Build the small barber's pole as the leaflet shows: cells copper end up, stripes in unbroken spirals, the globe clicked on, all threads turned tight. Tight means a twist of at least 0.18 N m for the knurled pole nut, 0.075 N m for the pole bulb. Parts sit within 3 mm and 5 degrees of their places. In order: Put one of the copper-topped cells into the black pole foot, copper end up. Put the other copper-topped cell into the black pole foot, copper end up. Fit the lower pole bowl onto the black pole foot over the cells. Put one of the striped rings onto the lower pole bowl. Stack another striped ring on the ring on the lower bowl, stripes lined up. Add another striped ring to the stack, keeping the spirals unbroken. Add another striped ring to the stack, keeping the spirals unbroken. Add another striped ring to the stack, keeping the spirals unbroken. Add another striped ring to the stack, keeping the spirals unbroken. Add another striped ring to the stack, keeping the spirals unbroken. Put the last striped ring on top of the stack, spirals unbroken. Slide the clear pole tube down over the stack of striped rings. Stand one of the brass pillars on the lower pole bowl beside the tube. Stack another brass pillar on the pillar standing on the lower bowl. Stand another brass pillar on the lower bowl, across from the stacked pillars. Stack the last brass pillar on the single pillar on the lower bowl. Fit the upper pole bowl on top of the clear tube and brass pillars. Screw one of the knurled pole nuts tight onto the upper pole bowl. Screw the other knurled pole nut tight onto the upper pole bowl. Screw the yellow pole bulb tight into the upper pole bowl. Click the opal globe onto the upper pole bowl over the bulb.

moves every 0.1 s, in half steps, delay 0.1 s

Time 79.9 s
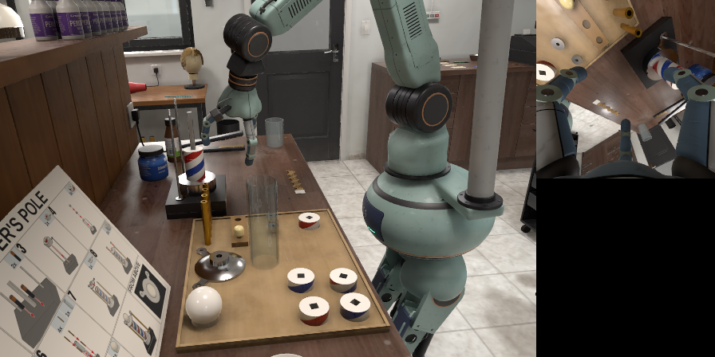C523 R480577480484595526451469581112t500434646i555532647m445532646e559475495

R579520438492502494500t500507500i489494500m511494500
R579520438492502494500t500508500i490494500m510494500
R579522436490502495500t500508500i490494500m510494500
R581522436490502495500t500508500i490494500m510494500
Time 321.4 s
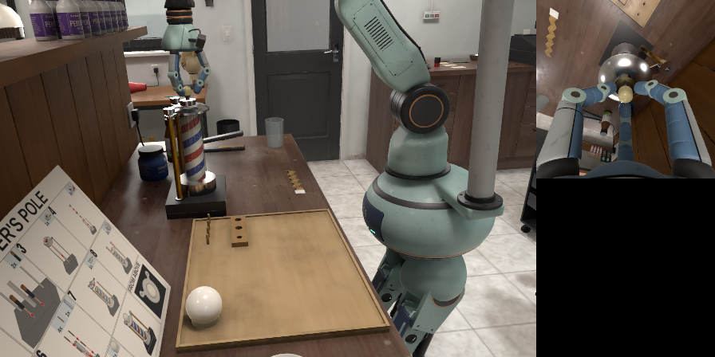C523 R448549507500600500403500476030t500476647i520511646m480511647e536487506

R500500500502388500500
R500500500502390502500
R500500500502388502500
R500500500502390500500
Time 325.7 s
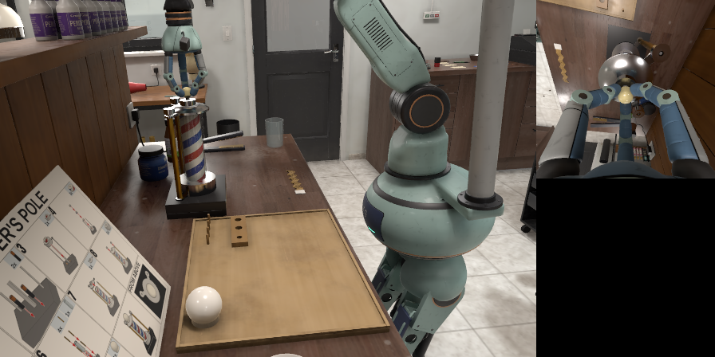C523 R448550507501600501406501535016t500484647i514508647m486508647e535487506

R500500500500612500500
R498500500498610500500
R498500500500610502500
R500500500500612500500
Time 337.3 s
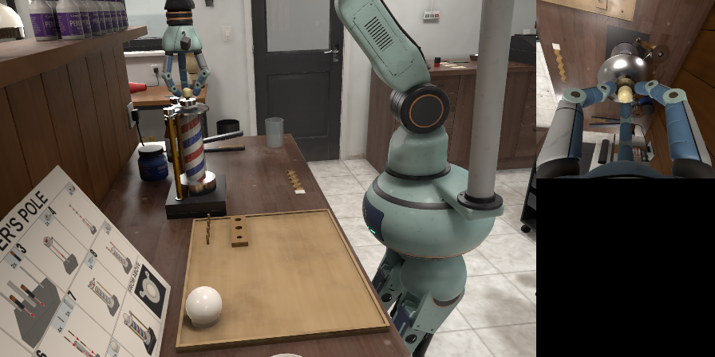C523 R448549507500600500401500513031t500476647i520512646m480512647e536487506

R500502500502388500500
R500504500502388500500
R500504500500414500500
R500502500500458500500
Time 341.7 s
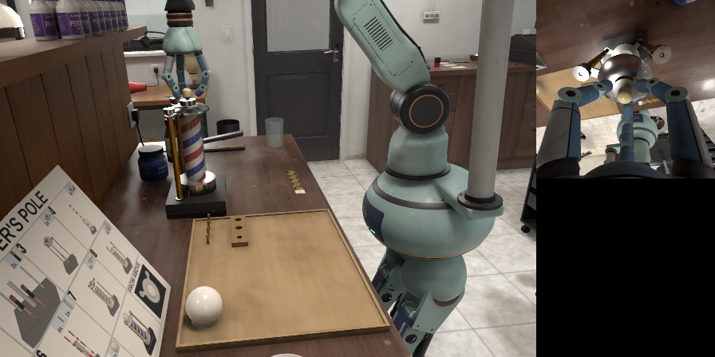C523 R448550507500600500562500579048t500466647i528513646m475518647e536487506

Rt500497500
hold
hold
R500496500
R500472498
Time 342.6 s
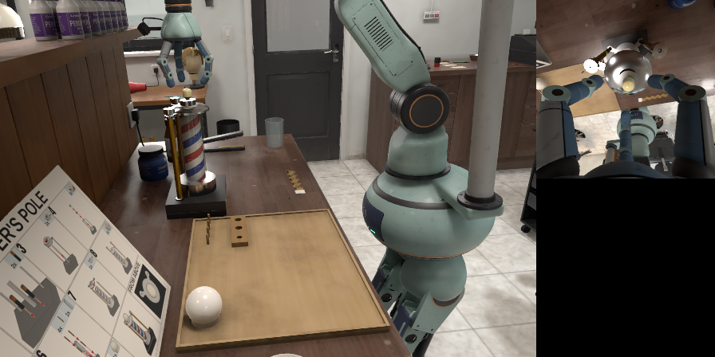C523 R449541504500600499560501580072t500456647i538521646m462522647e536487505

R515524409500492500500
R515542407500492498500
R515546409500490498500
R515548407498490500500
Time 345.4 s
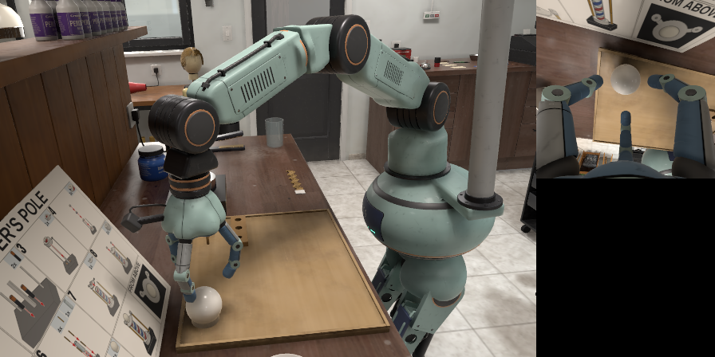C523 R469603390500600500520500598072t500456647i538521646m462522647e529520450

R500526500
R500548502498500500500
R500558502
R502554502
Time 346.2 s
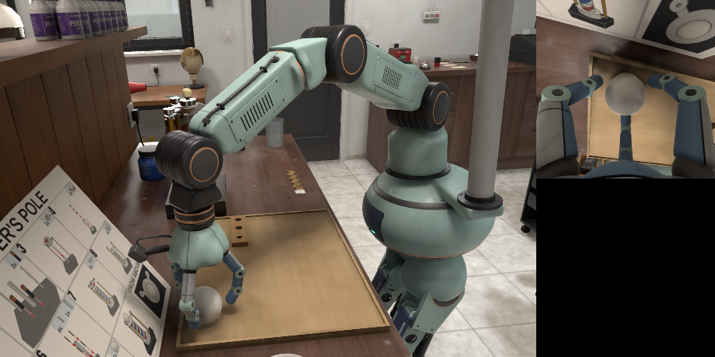C523 R469616390500600499519501598072t500456647i538521646m462522647e528524449

Rt500505500i496498501m504497500
hold
Rt500505500i496498500m504497500
Rt500505500i495498500m505497500
Rt500505500i495498500m505497500
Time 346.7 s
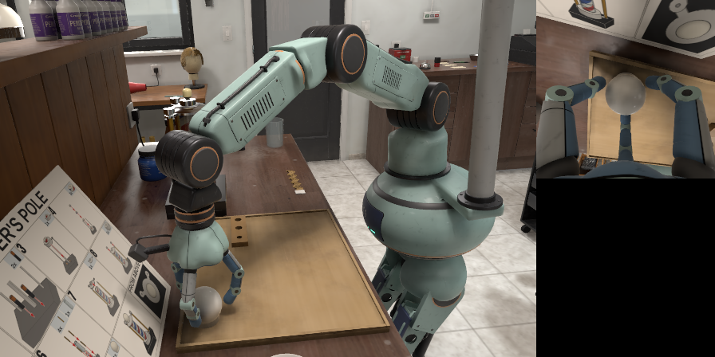C523 R469616390500600499519501598063t500460647i535520647m466520647e528524449

Rt500505500i496498500m505497500
Rt500505500i496497500m505497500
Rt500501500i499499500m502499500
Rt500512496i484491494m516491494
Rt500524490i470483485m530483484
R500498500t500532485i462478477m538478476
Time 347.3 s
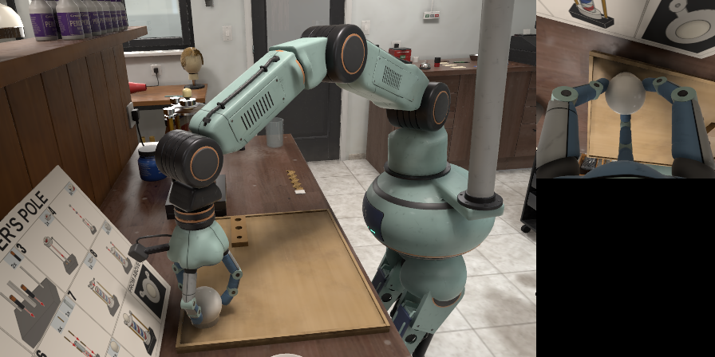C523 R469616390500600499519501598051t500467646i529517646m471517647e528524449

R500480500
R500458504t500530486i464478478m536478478
R497436516
R494424534
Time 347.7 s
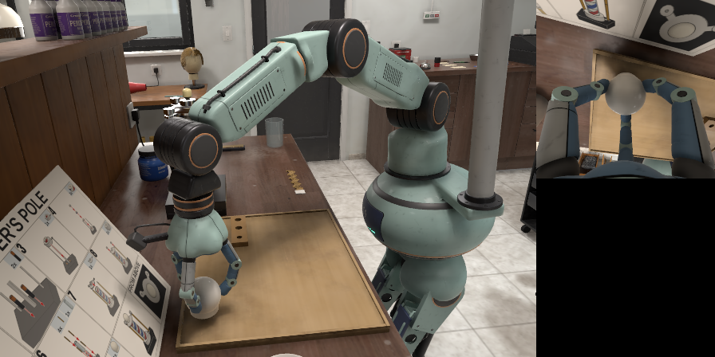C523 R469609391500600499519501598049t500468646i528517646m472517646e528521449

R489424561
R486436583
R485438593
R485440593
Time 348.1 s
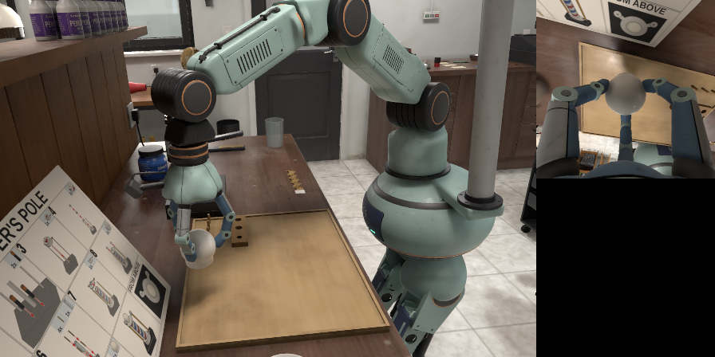C523 R466594405499600499519501598049t500468646i528517646m472517646e531509459

R485442591
R485444591
R485442591
R483442593
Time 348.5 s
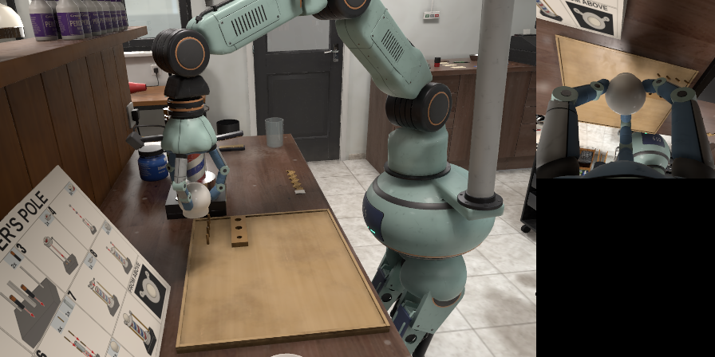C523 R463581426500600499519501598049t500468646i528517646m472517646e534497471

R483442591
R485442591i465477478
R485442591
R483442593
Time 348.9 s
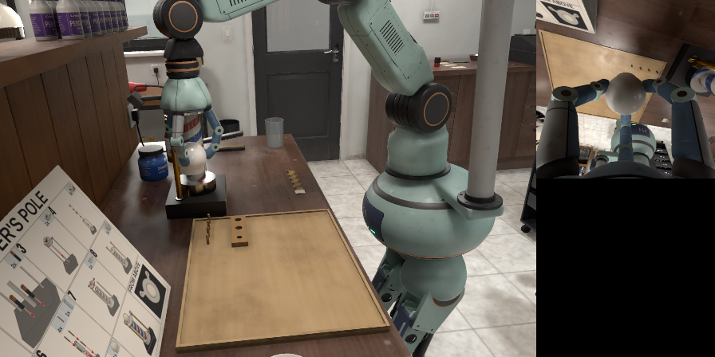C523 R459568446500600499519501598049t500468646i528517646m472517646e537490482

R483442593
R485442591
R485442591
R485442591
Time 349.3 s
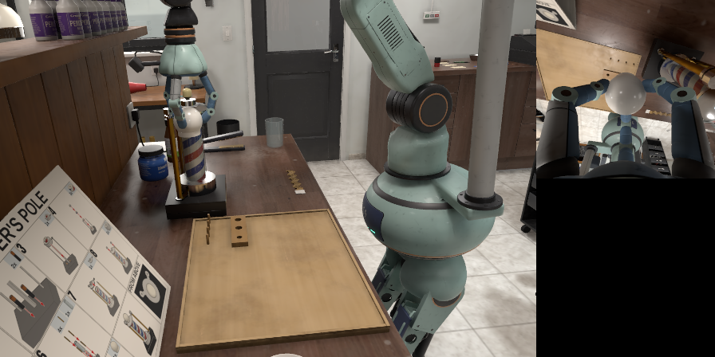C523 R455555467500600499519501598049t500468646i528517646m472517646e539486491

R485444591
R483444591i465477478m535477478
R483442593
R485446591
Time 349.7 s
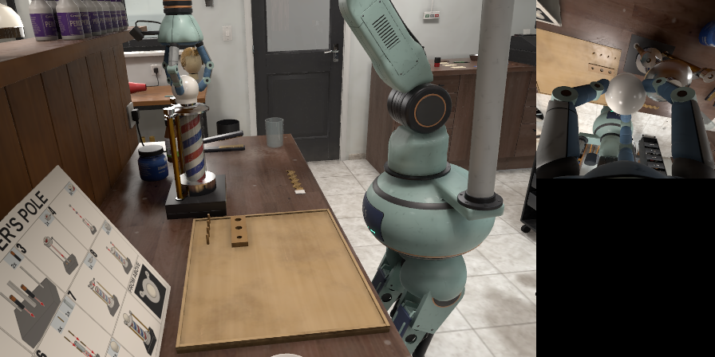C523 R452542487500600498519502598049t500468646i528517646m472517646e539485499

R485454589
R486468581
R491500553
R495528522
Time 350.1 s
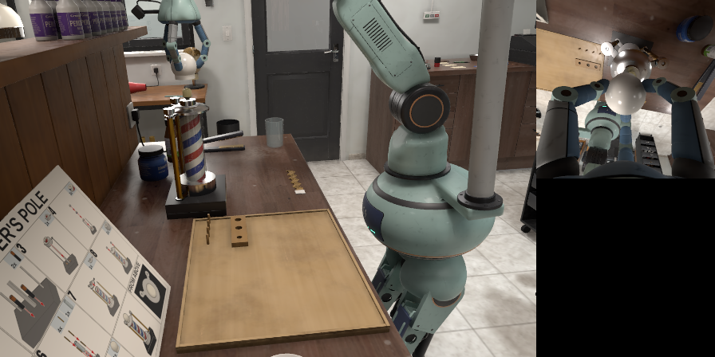C523 R448533506500600498519502598049t500468646i528517646m472516646e534488505

R498526504
hold
hold
hold
R500516500
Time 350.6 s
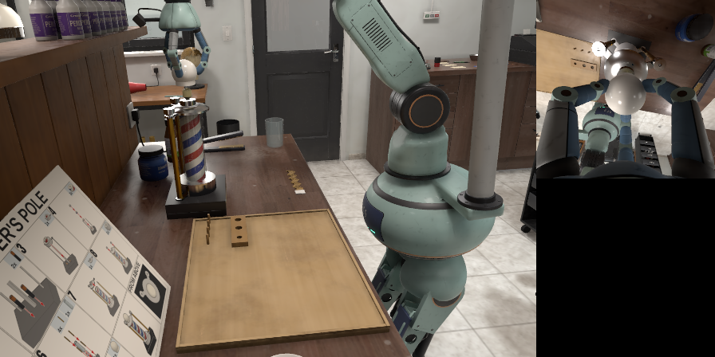C523 R448537507500600499519501598049t500468646i528517646m472516646e534488506

R500532500
R500538500
R500536500500500498500
R500526500
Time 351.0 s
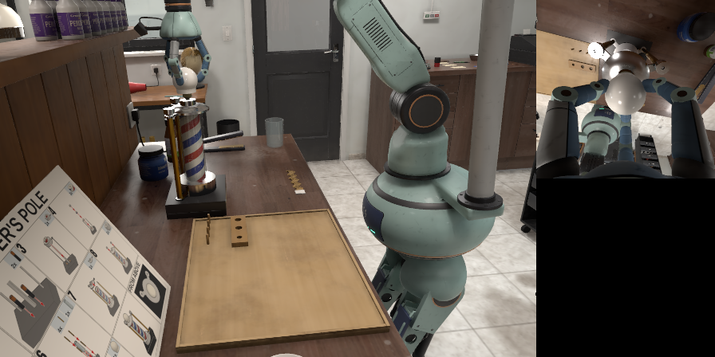C523 R448543507500600499519501598049t500468646i528517646m472516646e535487506

R500516500
R500510500
R500510500
R500512500i466476478m534476478
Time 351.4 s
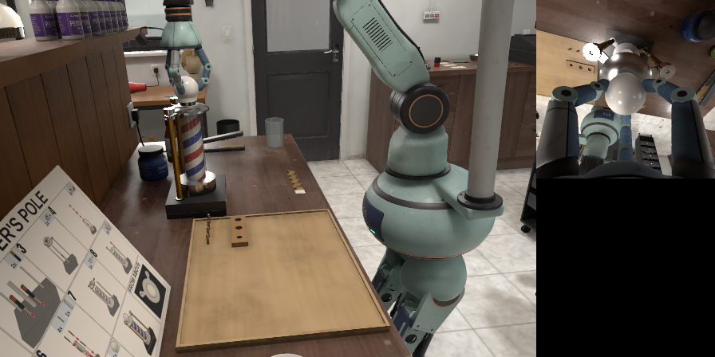C523 R448547507501600499519501598049t500468646i528517646m472516646e535487506

R500512500
hold
hold
R500502500
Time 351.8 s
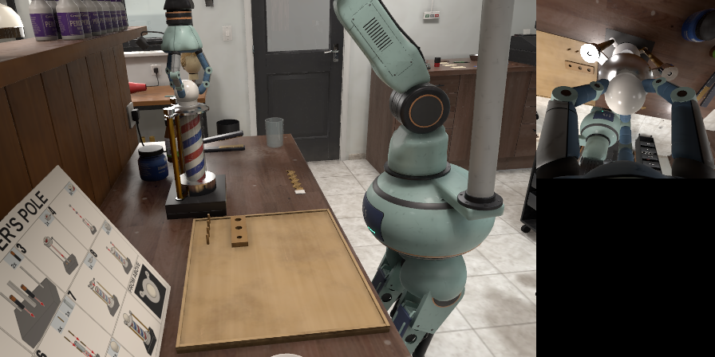C523 R448549507501600499519501598049t500467646i528517646m472516646e535487506

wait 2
R500506500
R500510500
R500514500
R500518500
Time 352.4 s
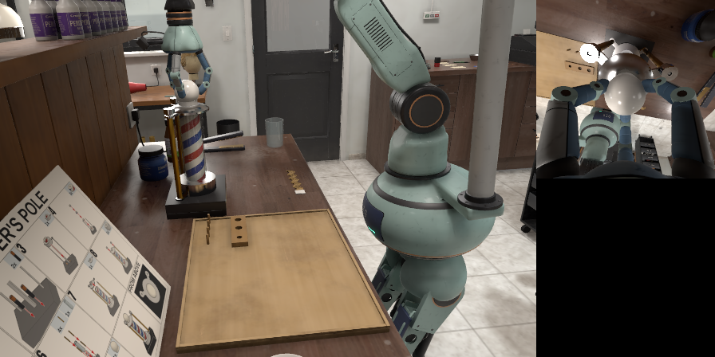C523 R448550507500600499519501598049t500467646i528517646m472516646e535487506

R500522500
R498524500i465479479m536480478
R498524500
hold
hold
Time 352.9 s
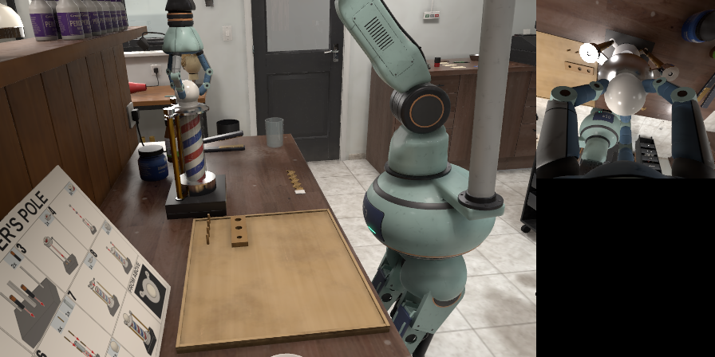C523 R449550507500600499519501598049t500467645i528517645m472516645e535487506

R498514500
R498506500
R498500500
R498492500
R500492500
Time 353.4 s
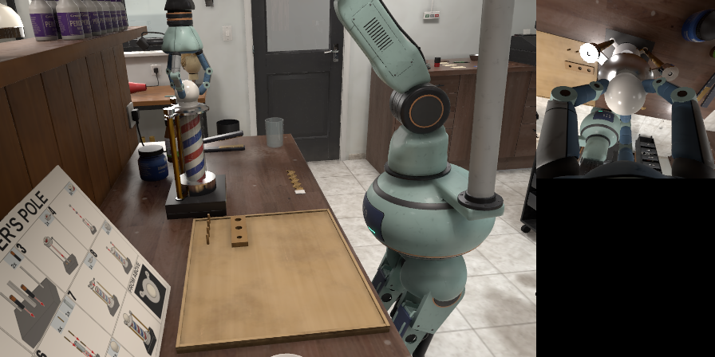C523 R448550507501600499519501598049t500467645i528517645m472516646e535487506

hold
hold
R500494500t500516495i481488492m520488492
R500496500t500499500i499500500m501500500
Rt500498500i502501500m499501500
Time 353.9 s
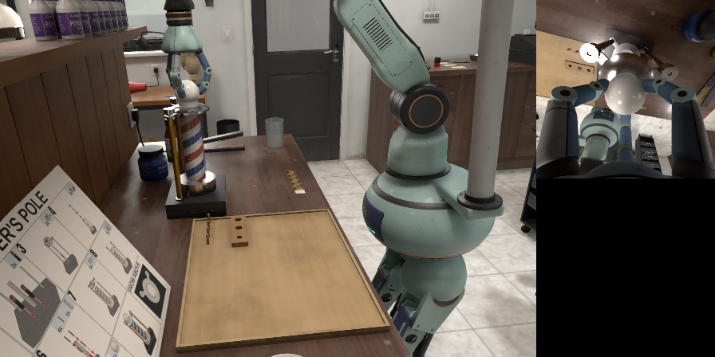C523 R448550507501600499519501598050t500467646i528517646m471516646e535487506

R500494500t500496500i503502500m497502500
R500478500t500490500i509505500m491505500
R502458500t500483500i516508500m483509499
R510436499t500486501m486508500
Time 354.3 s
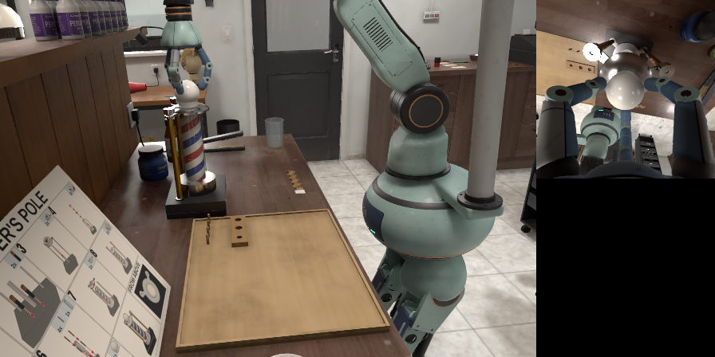C523 R448546507501600499519501598065t500459646i534521646m465520647e535487506

R524428501i509504500m492505500
R552442499
R574464500t500499500
R570480500
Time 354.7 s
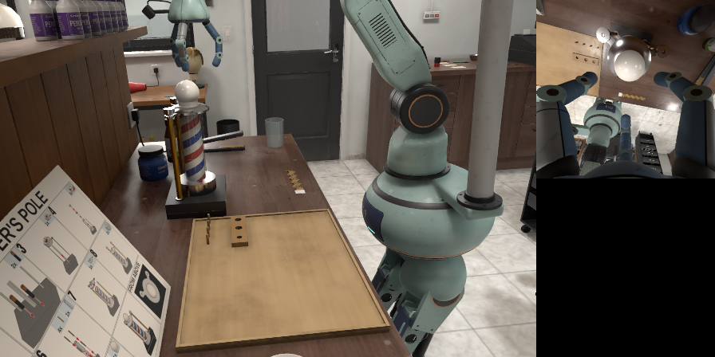C523 R456532507501600499519501598089t500447647i545526646m455527647e540483506

R554488499
R528496501
hold
hold
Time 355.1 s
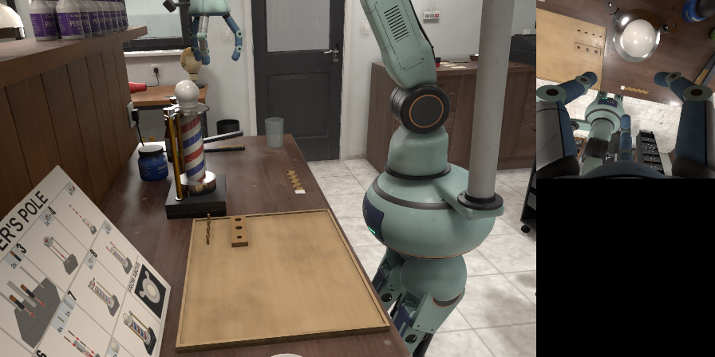C523 R466530507501600499519501598089t500447647i546526646m455527647e552477506

hold
hold
hold
hold
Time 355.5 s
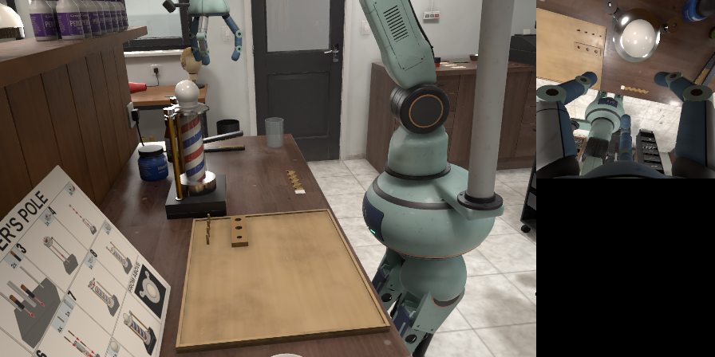C523 R466530507501600499519501598089t500447647i546526646m455527647e552477506

hold
hold
hold
hold
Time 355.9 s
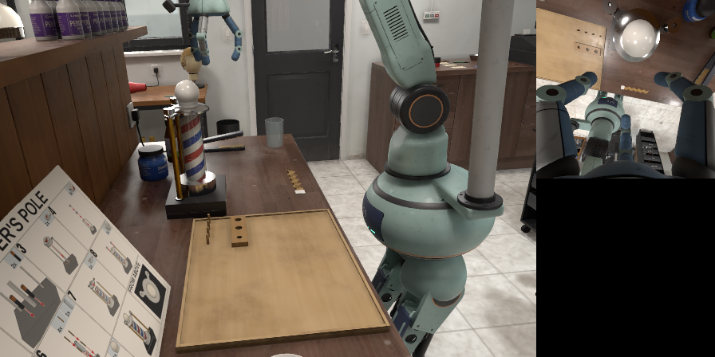C523 R466530507501600499519501598089t500447647i546526646m455527647e552477506

done
